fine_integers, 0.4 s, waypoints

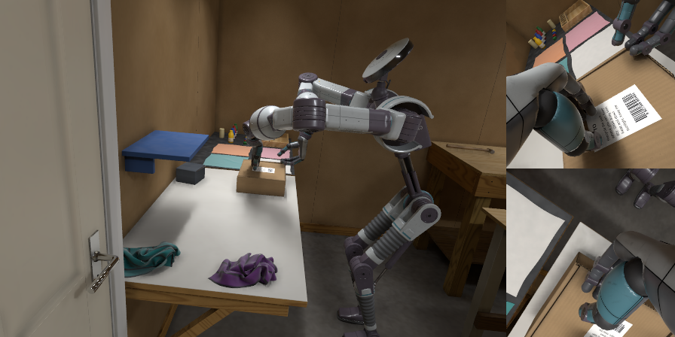R 538 -136 961, 85 0 -52, -52 0 -85, 16, tips 20 28 153, 30 65 154, 6 64 154. L 680 -35 946, 1 -1 -100, 0 100 -1, 30, tips 21 -33 154, 30 -83 154, 6 -84 154. Base. Camera 603 1715 1509, 5 -95 -32, -99 -7 7
53784,-13617,96130,-16024,16042,-9015,1617,1986,2826,15257,3018,6545,15407,584,6423,15435,67961,-3469,94620,-72,31268,-212,3008,2129,-3278,15381,2962,-8302,15444,593,-8351,15440,0,0,0

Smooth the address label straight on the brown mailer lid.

54087,-14182,95556,-16032,16049,-9010,1577,1996,2814,15256,3018,6571,15397,583,6415,15436,67901,-3454,94219,-79,31288,-296,3040,2243,-3222,15338,2964,-8321,15449,599,-8275,15453,10,5,2
